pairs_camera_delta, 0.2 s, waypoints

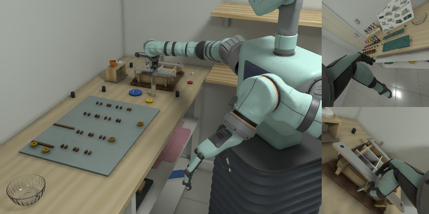R -40 -194 1905, -6 87 49, 31 -45 84, 11, tips 15 22 91, 14 54 92, 5 38 53. L 98 144 715, -2 88 48, 91 -19 37, 81, tips 13 10 103, 18 -89 104, 3 -90 105. Base. Camera 828, 2 -88 -48

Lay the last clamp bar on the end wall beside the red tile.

R: position x=+0 y=+0 z=+0 rotation rx=+0.0 ry=-0.6 rz=-0.4 grip=-11 thumb thumb_x=+0 thumb_y=+8 thumb_z=-4 index index_x=+2 index_y=-10 index_z=-5 middle middle_x=+0 middle_y=+0 middle_z=+0 | L: position x=+0 y=+0 z=+0 rotation rx=+0.1 ry=+0.0 rz=+0.0 | base forward=+0 left=+0 turn_left=+0.0
